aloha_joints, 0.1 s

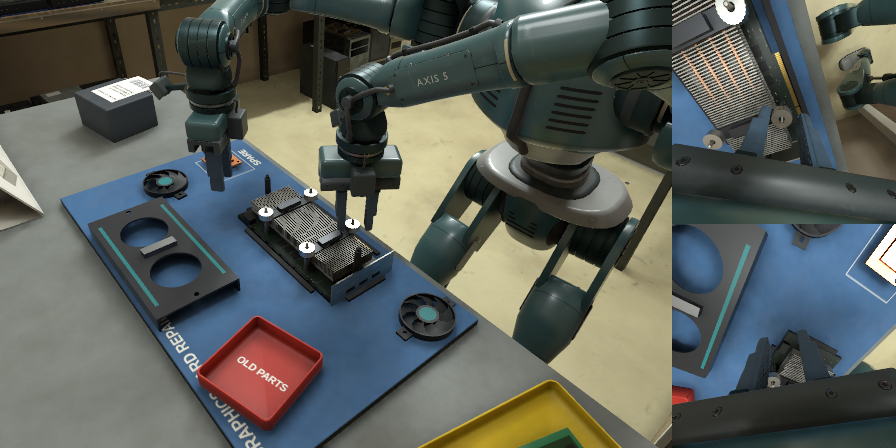R joints 101 57 -100 96 -83 89 90, 480 -303 95, 0 1 -100, -78 -62 0, 31. L joints 119 -11 -119 87 125 -62 132, 377 -106 69, -1 1 -100, -78 63 1, 31. Torso joints 299. Base. Camera 833 283 544, -57 -53 -63, -71 70 5
[2.072, -0.184, -2.080, 1.518, 2.180, -1.078, 2.303, 0.28, 1.767, 0.987, -1.745, 1.674, -1.456, 1.549, 1.573, 0.28, 0.299, 0.000, 0.000, 0.000]

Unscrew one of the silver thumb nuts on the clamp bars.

[2.026, -0.157, -2.022, 1.515, 2.100, -1.128, 1.922, 0.31, 1.765, 0.987, -1.746, 1.675, -1.457, 1.547, 1.573, 0.28, 0.300, 0.000, 0.000, 0.000]
